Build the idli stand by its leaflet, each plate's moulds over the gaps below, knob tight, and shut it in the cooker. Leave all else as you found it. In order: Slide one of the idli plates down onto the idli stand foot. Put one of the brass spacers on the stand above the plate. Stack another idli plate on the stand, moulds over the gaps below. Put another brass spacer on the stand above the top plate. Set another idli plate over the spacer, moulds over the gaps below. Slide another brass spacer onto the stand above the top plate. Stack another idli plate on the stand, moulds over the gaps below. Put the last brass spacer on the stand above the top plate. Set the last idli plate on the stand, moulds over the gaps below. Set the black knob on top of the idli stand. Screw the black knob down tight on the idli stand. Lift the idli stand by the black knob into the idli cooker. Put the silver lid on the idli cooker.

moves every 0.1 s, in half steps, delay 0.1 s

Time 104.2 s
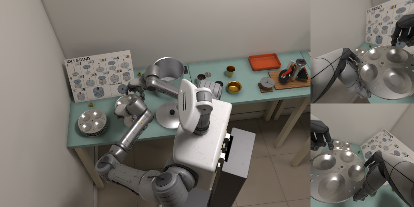C554 R452848517493598484408500540064t510496634i513605635m507547577r489543568e552841495 L439848483504599516596500471066t510504633i514393635m507453576r489456568e433807384

R499506494 L505504502t499494500
R500504491 L504504500t499495500
R500502491 Lt499495500
Lt499495501
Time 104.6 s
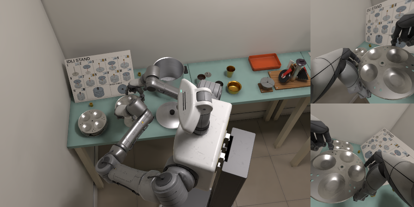C554 R452849518492598484408500540064t510496634i513605635m507547577r489543568e553842495 L439849484504599516596500471065t510503633i514393635m507453576r489456568e433808383

Lt499495501
Lt499495501
Lt499495501
R499500494 L505498502t499495500
R499510494 L505510502t499494500
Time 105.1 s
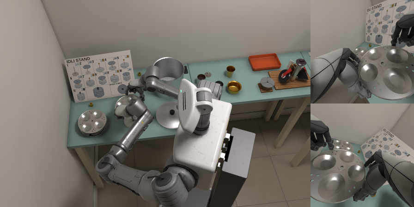C554 R452849517492598484408500540064t510496634i513605635m507547577r489543568e553842495 L439850484504599516596500471066t510504633i514393635m507453576r489456568e433808383

R499524494e501508484 L505524502t499494500e505504502
R500546491 L504546500t499495501e509510500
R500566491 L503562501t498496501e514520497
R500582491 L503578501t498496501e521528498
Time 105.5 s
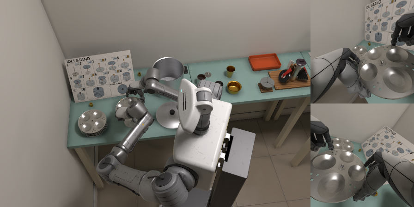C554 R452856517493598484408500540064t510496634i513605635m507547577r489543568e554843492 L439857484504599516596500471065t510503633i514393635m507453576r489456568e434809383

R499584494 L504582500t499495500e526530498
R499580494 L504580500t499494500e526528498
R501574493 L504572500t499495500e525524501
R500558491 L503556501t498496501e520518504
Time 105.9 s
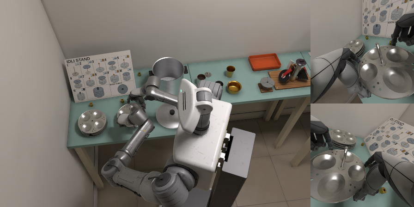C554 R451875518493598483408500540063t510497634i513605635m507547577r489543568e557846485 L439875484504599516596500471064t510503633i514393635m507453576r489456568e439816382

R500544491i503496501m500500499r500501499 L504540500t499497501i502503501
R500526496t500502500i503498501m500500501r500501500 L504522498t500498500i501501500
R502512499t500499500i503501501m500500502r500500502 L503510496t500499500i500499500
R504502505t499497500i502503501m500500504r500499504 L500502491
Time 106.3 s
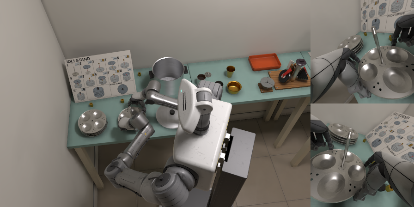C554 R452881518492598483408500540064t510497634i515606635m507547577r489544568e558847483 L439881483505599517596500471066t510504633i514392635m507453576r489456568e441818382

R507498510 L497498484t500501500i500499500
R510496520 L492496475
R510496524 L490496471t499504500i501498500m500500502r500500502
R508494521 L492496475i502499500m500500503r500501503
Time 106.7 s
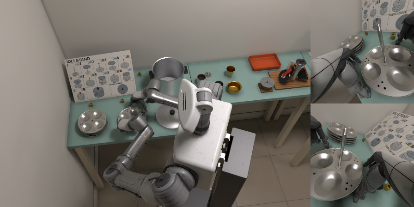C554 R453881521492598483408500539067t509494634i516606636m507547580r489543571e559846484 L438881480505598517596500471067t510505633i514391635m507453576r489456568e440819379

R504494513502500499500 L495496480t501496501i502504501m500500504r500501503
R496488511t500503500i500499500 L497486479502502499500t500496501i501504501
R484480512504500498500t501507500i500495500 L495474471502504499500t500495501i500504501m500500499r500500499e473488473
R465472519507500496500t501509499i500493499 L490456458504508498500t500499500i500503500m500500501r500500501e457480454
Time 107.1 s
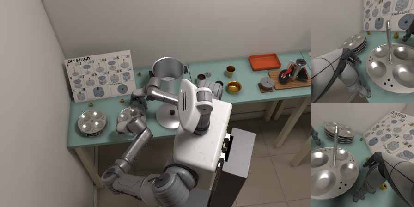C554 R453880524493598484408500539063t510496634i516604637m507547580r489543571e559845487 L437879476505598518596500470065t510503634i516394636m507453580r489457571e438819374

R447468528511502495500t501509499 L483440442504512498500t500499500i500502500m500500499r501500500e448474434
R433474535513502494500t501509500 L480428432505516497500t500499500i500501500m500500499r500500499e445470420
R428484540515502495500t501509500i500497499 L480424427506516495500m500500501r500500501e447464415
R429492542513500496500t501510500i500493500 L483424428506516495500t500499500i500502500m500500501r499500500e450460417
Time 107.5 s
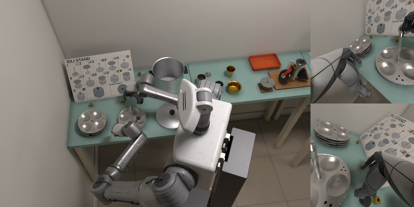C554 R439875532497600492408500540047t512509634i516597635m507547580r489543571e544842494 L433865463509597521592500461062t510502634i516396636m507453579r489457570e425813357

R434496537512500497500t502510500i500490500 L486430436505514497500t500501500i500500499r500500501e458460425
R450496529510502497500t502510500i500490500 L490446452504510498500t500499500i500501500
R467496519508502498500t501509500i500489500 L495464467501508497500t500498500i500501500m500500498r500500498
R484498508t501507500i500489500 L497480481t500499499i500499500m500500501r500500501
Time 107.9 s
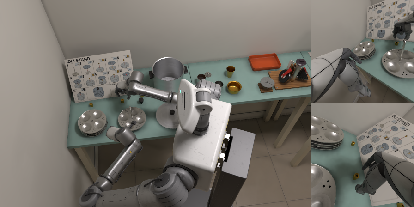C554 R429875539500600499409500541029t514521634i516584635m507547580r489543571e532839497 L430854453512597523589500454060t510501634i516398636m507453580r489457571e419806345

R495498503t499498500i500497500m500500499r500500499 L500490491m500500501r500500501
Rt499499500i500498500m500500498r500501498 L500498496500500500500m500500501
Ri500497500m500500501r500501500 L501498497t500501500
Rt501504500m500500501r500500501
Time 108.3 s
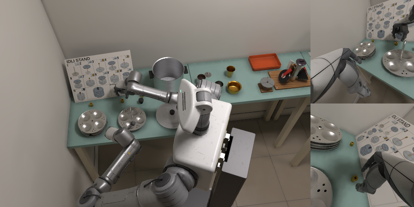C554 R428875540500600499409500541025t514521634i516579636m507547579r489544570e531839498 L430853452512597523588500453061t510501633i516396635m507453580r489457572e419806344

Rt500502500m500500501
Rt500503500i500497500m500500498r500500498
Ri500499500m500500501r500499500
Rt500504499i500496499m500501500r500500499
R500504496t500502500i500498500m500500501r500500501
R499512494t500502500i500497500
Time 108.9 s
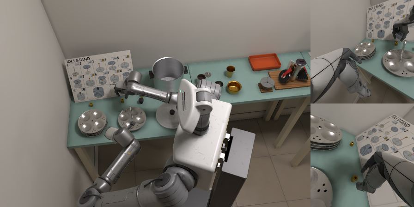C554 R428875540500600499409500541018t515526634i517574635m507547580r489543570e531839497 L430853452512597523588500453061t510502634i516396635m507453580r489457572e419806344

R497522490t500505499i500494499m500500498r500500499
R496528491t500499500i499500500m500500501r500500501
R496530491t500499500i500502500m500500501
R498528492t500499501i500501501r500500501
